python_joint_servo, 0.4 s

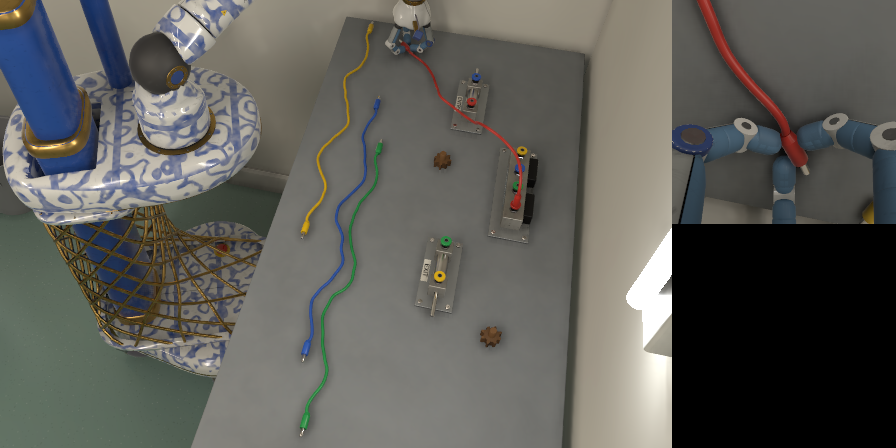R joints -37 65 -20 57 21 61 -130, 608 280 -1, 0 0 -100, -84 54 0, 16, tips 0 -11 132, 17 10 132, -16 9 132. Torso joints 527. Base. Camera 250 -1044 1174, 8 57 -82, 99 -13 0
arm.servo_j([-0.637, 1.139, -0.356, 0.992, 0.367, 1.066, -2.268])
arm.gripper.move(0.016)
arm.move_thumb(0.000, -0.011, 0.132)
arm.move_index(0.017, 0.010, 0.132)
arm.move_middle(-0.016, 0.009, 0.132)
torso.move(0.527)
base.move(0.000, 0.000, 0.000)

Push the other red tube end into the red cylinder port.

arm.servo_j([-0.637, 1.141, -0.356, 0.992, 0.368, 1.064, -2.267])
arm.gripper.move(0.000)
arm.move_thumb(0.000, 0.001, 0.123)
arm.move_index(-0.004, -0.002, 0.117)
arm.move_middle(0.001, 0.001, 0.122)
